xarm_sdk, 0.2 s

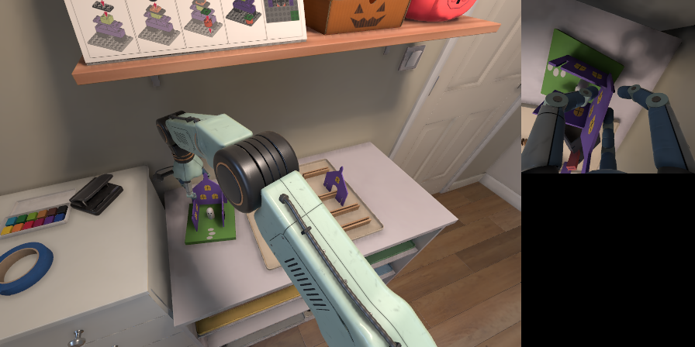R 616 217 118, 3 0 -100, 97 -25 3, 33, tips 0 -25 147, 22 12 147, -21 12 146. Base. Camera 50 183 710, 67 -24 -70, -34 -94 0
arm.set_servo_cartesian([616.0, 216.9, 117.8, 178.3, -0.3, 75.4])
arm.set_gripper_position(200)
arm.move_thumb(0.0, -25.1, 146.8)
arm.move_index(21.6, 12.1, 146.5)
arm.move_middle(-20.9, 12.4, 146.1)
base.move(0.0, 0.0, 0.0)

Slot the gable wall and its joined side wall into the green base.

arm.set_servo_cartesian([617.4, 223.8, 142.8, 178.3, -0.3, 75.4])
arm.set_gripper_position(196)
arm.move_thumb(0.0, -24.7, 146.1)
arm.move_index(20.4, 12.1, 146.4)
arm.move_middle(-21.3, 12.5, 146.2)
base.move(0.0, -0.1, 0.0)
